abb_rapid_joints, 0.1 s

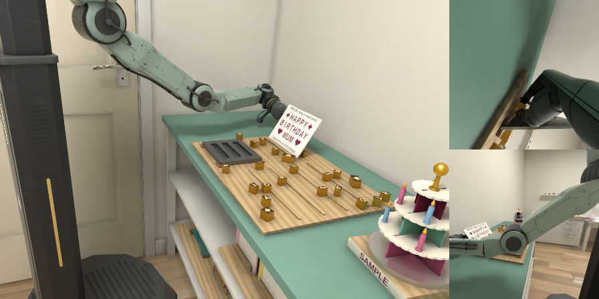R joints -1 48 44 -69 -100 7, 679 -207 32, -70 -63 -33, 70 -70 -15, 2, tips 19 41 148, 22 71 151, 8 53 79, -13 50 71. Torso joints 494. Base. Camera -247 -986 452, 58 72 -38, 79 -61 6
MoveAbsJ [-1.5,48.5,43.8,-69.4,-100.4,6.6], vmax, fine, tool0;
g_MoveTo 2.1;
Set_thumb [19.1,40.7,148.5];
Set_index [21.7,71.0,150.6];
Set_middle [8.3,52.8,78.5];
Set_ring [-13.4,49.7,70.7];
Set_torso [494.3];
Set_base [0.0,0.0,0.0];

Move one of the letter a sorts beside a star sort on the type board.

MoveAbsJ [-2.7,50.1,41.2,-69.2,-100.4,7.1], vmax, fine, tool0;
g_MoveTo 0.0;
Set_thumb [20.5,50.9,145.7];
Set_index [23.2,60.9,147.2];
Set_middle [8.3,53.3,76.5];
Set_ring [-13.3,50.0,68.7];
